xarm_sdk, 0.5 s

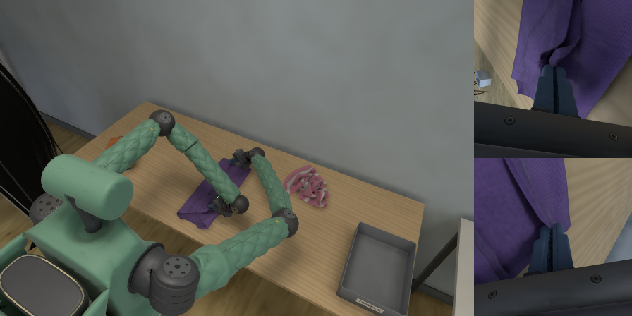R 947 73 29, 1 79 -61, 0 61 79, 3. L 609 -9 41, 1 78 -62, 7 -62 -78, 2. Base. Camera -180 -585 1332, 63 34 -70, 49 -87 1
right.set_servo_cartesian([947.4, 72.8, 29.3, 127.9, 0.4, 179.9])
right.set_gripper_position(20)
left.set_servo_cartesian([609.4, -8.8, 41.1, -128.5, -3.3, 2.0])
left.set_gripper_position(19)
base.move(0.0, 0.0, 0.0)

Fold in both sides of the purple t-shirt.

right.set_servo_cartesian([947.2, 63.9, 28.0, 127.8, 0.4, 179.9])
right.set_gripper_position(0)
left.set_servo_cartesian([609.1, -10.5, 36.7, -128.5, -3.3, 2.0])
left.set_gripper_position(32)
base.move(0.0, 0.1, 0.0)
